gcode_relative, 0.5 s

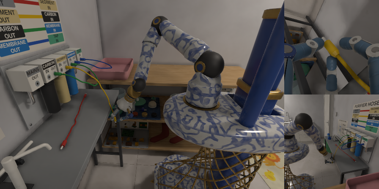R 489 -80 711, 54 3 -84, 84 -2 54, 28, tips 0 -22 147, 19 11 146, -19 11 146. Base. Camera 297 602 1226, 5 -89 -46, -100 -6 1

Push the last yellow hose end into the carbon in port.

G91 G1 X0.0 Y0.0 Z0.0 A0.0 B0.0 C0.0 S18.5
M100 (thumb) 0.0 5.8 -0.1
M100 (index) -4.0 -2.1 0.0
M100 (middle) 3.8 -1.7 0.0
